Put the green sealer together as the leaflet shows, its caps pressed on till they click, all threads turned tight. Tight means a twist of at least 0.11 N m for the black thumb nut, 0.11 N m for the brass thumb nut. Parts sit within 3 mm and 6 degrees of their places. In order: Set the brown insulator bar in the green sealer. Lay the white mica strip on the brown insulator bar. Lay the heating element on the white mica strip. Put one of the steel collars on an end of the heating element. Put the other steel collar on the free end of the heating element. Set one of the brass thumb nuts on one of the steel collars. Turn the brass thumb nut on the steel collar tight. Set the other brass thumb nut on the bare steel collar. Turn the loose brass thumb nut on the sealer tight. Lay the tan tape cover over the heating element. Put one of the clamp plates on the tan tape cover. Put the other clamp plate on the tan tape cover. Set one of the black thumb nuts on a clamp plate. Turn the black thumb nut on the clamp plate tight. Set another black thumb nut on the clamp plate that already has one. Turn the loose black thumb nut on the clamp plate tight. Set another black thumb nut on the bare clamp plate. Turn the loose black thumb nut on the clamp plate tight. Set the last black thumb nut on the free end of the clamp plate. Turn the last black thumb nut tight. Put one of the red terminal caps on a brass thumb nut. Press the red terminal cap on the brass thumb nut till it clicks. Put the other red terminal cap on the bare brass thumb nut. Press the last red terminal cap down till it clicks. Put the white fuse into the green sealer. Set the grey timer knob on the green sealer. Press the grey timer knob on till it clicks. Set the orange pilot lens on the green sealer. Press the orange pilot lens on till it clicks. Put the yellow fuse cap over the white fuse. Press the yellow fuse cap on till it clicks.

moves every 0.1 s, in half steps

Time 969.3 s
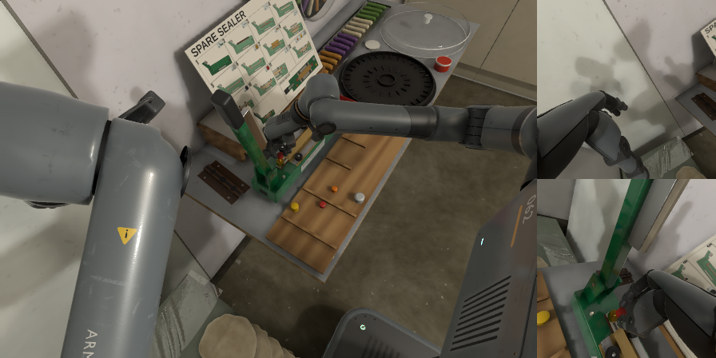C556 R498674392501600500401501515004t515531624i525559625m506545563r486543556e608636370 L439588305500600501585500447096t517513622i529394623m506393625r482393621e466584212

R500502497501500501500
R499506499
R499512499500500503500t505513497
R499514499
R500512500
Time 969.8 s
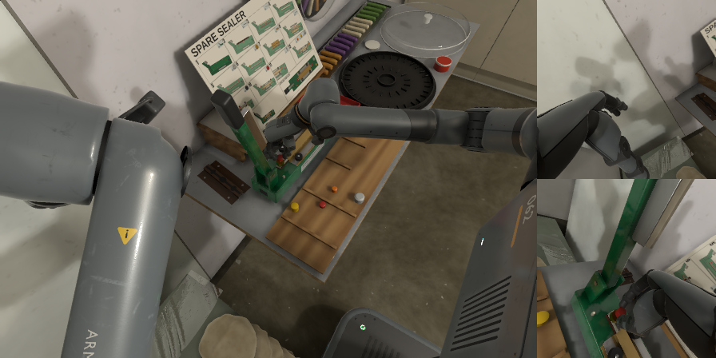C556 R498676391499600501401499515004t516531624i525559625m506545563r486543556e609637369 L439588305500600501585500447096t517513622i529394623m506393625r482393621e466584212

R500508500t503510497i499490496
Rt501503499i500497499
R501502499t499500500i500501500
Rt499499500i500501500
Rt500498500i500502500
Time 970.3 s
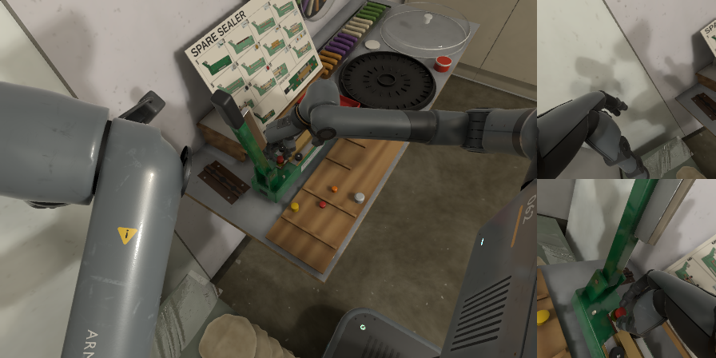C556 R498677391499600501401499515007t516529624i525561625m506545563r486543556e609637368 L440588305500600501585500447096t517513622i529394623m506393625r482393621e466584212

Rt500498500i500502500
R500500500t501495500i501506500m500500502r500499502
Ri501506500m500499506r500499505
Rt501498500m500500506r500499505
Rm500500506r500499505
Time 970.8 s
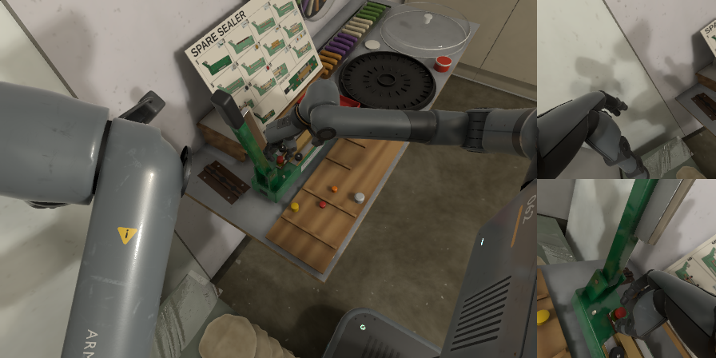C556 R498677391499600501401499515014t517525624i525567625m506545569r487542561e609637368 L440588305500600501585500447096t517513622i529394623m506393625r482393621e466584212

R500496500m500500506r500499505
R500482500r500499505
R504472501m500499504r500499504
R520480503
R534494506
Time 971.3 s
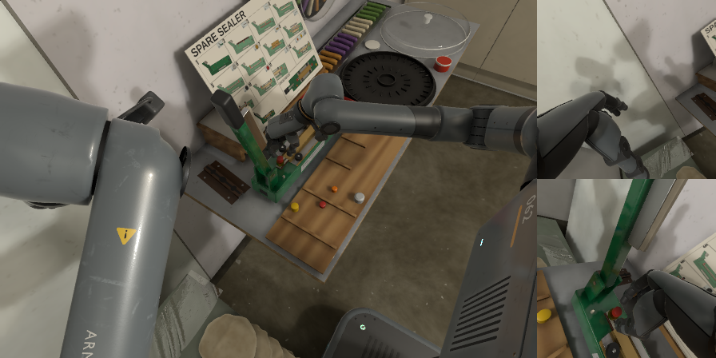C556 R501673392499600501401499515014t517525624i525567625m506544575r487540567e611636369 L439588305500600501585500447096t517513622i529394623m506393625r482393621e466584212

R527502504
R514504503
R504506501
R500510500
R500514500
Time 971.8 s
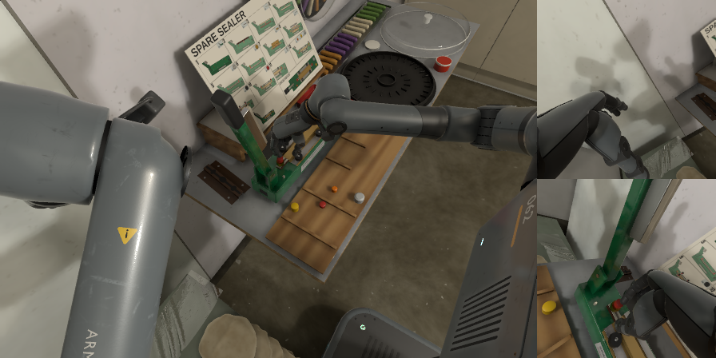C556 R503674392499600501401499514013t517525624i525566625m506543575r487540567e614635369 L439588305500600501585500447096t517513622i529394623m506393625r482393621e466584212

R503520500
R503528500
R503534500
R504538501i500502501
R506538500i500503501
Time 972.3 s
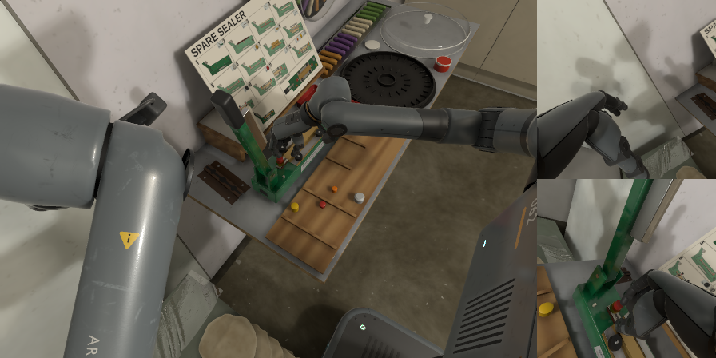C556 R503675392496600502401496514012t517525624i525564624m506543575r487540567e614636368 L440588305500600501585501447096t517513622i529394623m506393625r482393621e466584212

hold
R508534500i500505502
R508518500i500506502
R506502500
R503494500i500504502
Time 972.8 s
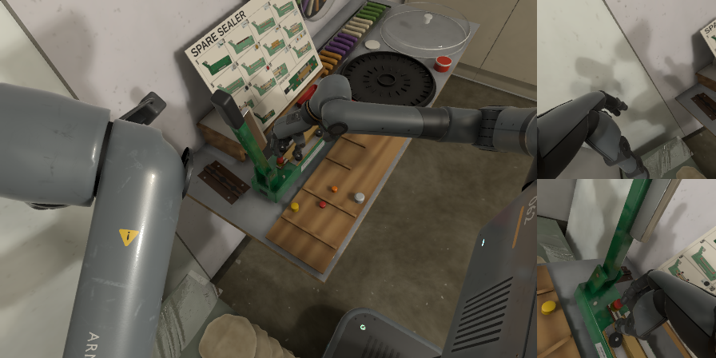C556 R504674392498600501401498515014t517525624i525568625m506543575r487540567e615636368 L440588305500600501585501447096t517513622i529394623m506393625r482393621e466584212

R496488499i500504502
R480488497i500502501
R469494494i500498499
R473502496i500496499
R486510497i500497499
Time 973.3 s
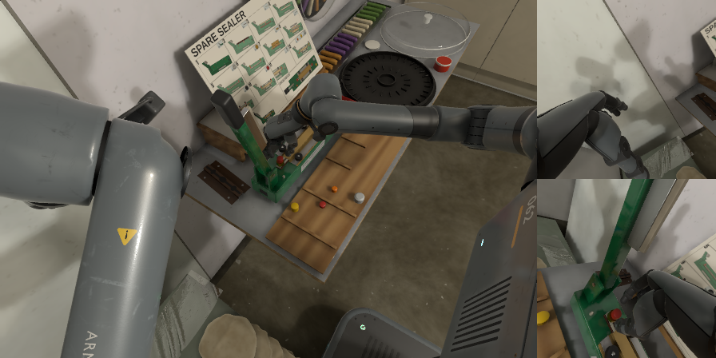C556 R498673392500600501401500514014t517525624i525568625m506543575r487540567e609636370 L439588305500600501585501447096t517513622i529394623m506393625r482393621e466584212

R497522500
R501528501t500505499i499495499
R503518500t500507500i499494500
hold
Rt500504500i500495500
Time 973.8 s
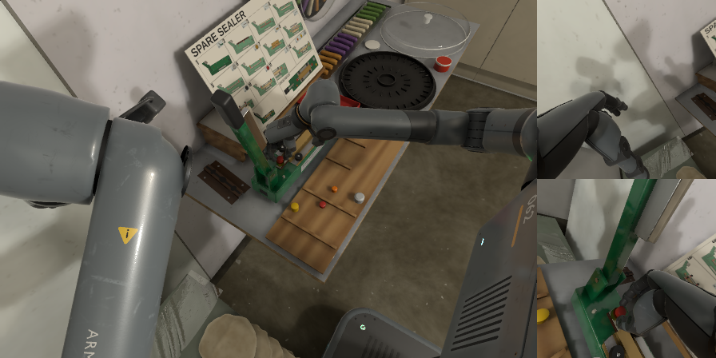C556 R498677392499600501401499515006t517530624i525562625m506543575r487540567e609637368 L440588305500600501585501447096t517513622i529394623m506393625r482393621e466584212

Rt500500499i499494500
Rt500502499i500498499
Rt501509498i499493498m500500499r500500499
R500498500t502515496i499488495m500500497r500500497
R500494500t502518495i499485494
Ri499485494m500500497r500500497
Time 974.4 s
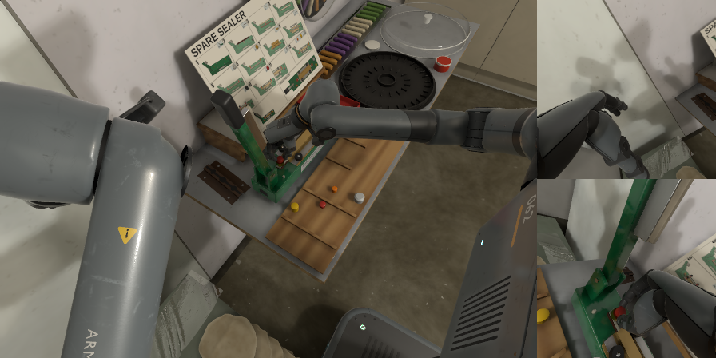C556 R498677392500600501401500515003t516532623i525560625m506544572r487540564e609637369 L440588305500600501585500447096t517513622i529394623m506393625r482393621e466584212

Ri499484494m500500497r500500497
Rm500500497r500500497
Rm500500497r500500497
Rt502512497i499489496r500500499
Rt501503499i500497499m500500501r500500501
Rt500499500i500501500m500500502r500500502
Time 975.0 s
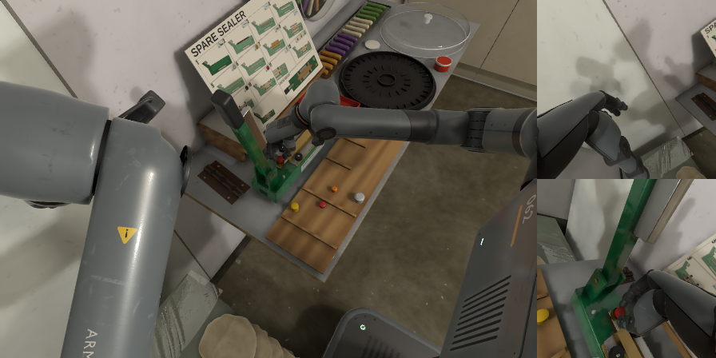C556 R498677392500600501401499515003t515532624i525560625m506544569r487540561e609637369 L439588305500600501585500447096t517513622i529394623m506393625r482393621e466584212

Rt500499500i500501500
R501494499t500499500i500502500
R504488496t500498500i500503500
R513482490500502500500t500495500i500506500m500500501r500500501
R530488473500506500500t501495500m500500503r500500503
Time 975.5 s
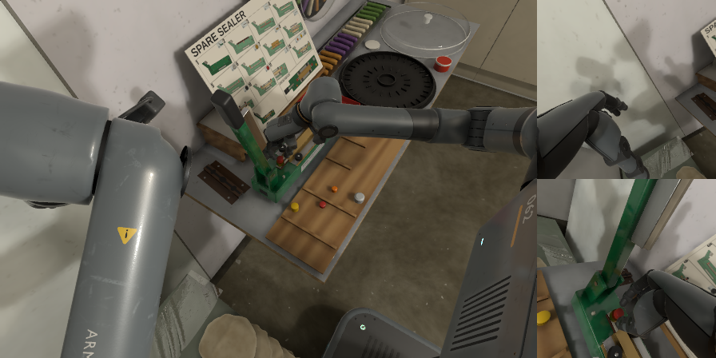C556 R499674391499600501401499515009t515528624i525564625m506544571r487540562e610636369 L439588305500600501585500447096t517513622i529394623m506393625r482393621e466584212

R547502459500510500500t501497500m500500503r500500503
R558522448500520497500t501499500m500500503r500500503
R559534443499528499500
R552538450500532500500
R544536459501534499500r500500501
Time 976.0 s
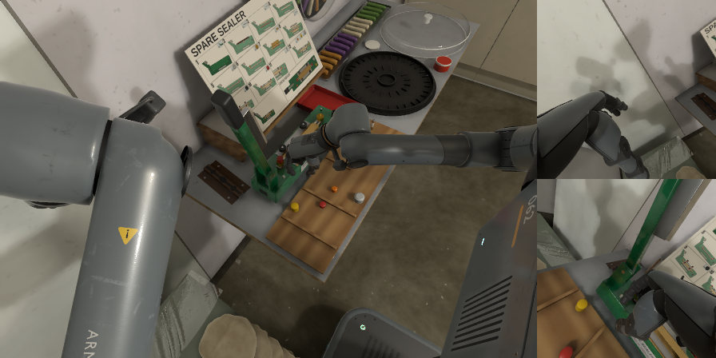C556 R514680378500600501406499535013t516525624i525567625m506543574r487540566e625642356 L440588305500600501585500447096t517513622i529394623m506393625r482393621e466584212

R537534463500534497500m500500501
R532532467499534499500
R530530470500534500500
R530526473501534499500
R527524476501532499500
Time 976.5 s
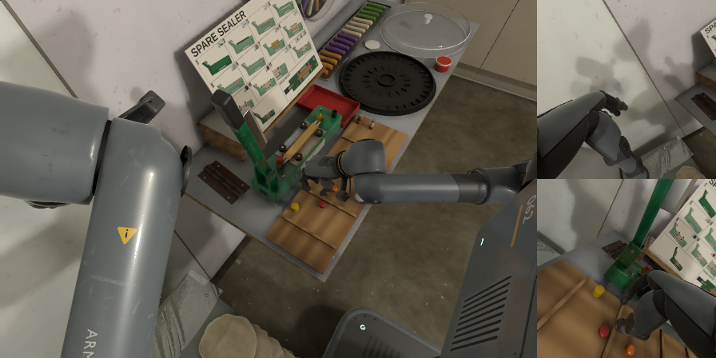C556 R523689369501600501423500563013t516525624i525567625m506543575r487540567e630648339 L440588305500600501585500447096t517513622i529394623m506393625r482393621e466584212

R523522480500530500500
R517518483500524500500
R513514487501518499500
R507508493500510497500
R501502499500504500500
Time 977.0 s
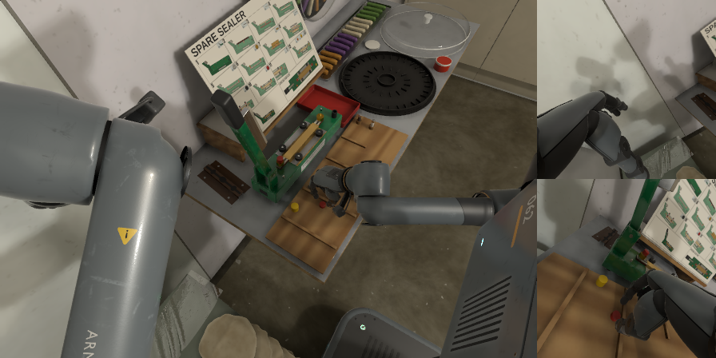C556 R527693365502600501437500578013t516525624i525567625m506543575r487540567e631650329 L440588305500600501585500447096t517513622i529394623m506393625r482393621e466584212

R500502500
hold
hold
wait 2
R501506501
R503514500
